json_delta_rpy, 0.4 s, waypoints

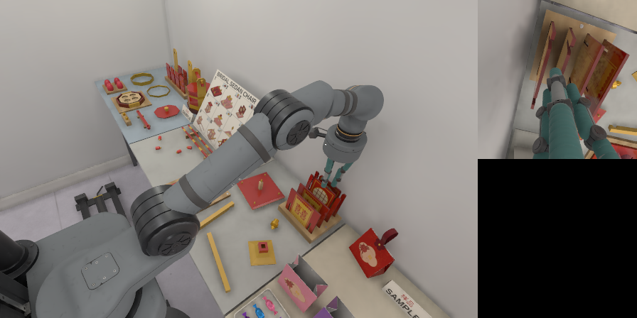R 722 -30 928, 9 0 -100, -52 -85 -4, 22. Base. Camera 165 -252 1505, 45 56 -70, 80 -59 5

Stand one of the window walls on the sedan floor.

{"arm": {"position": {"x": -3.3, "y": 1.6, "z": -26.1}, "rotation": {"roll": -0.2, "pitch": -0.5, "yaw": 0.0}}, "base": {"forward": -0.1, "left": 0.1, "turn_left": 0.0}}
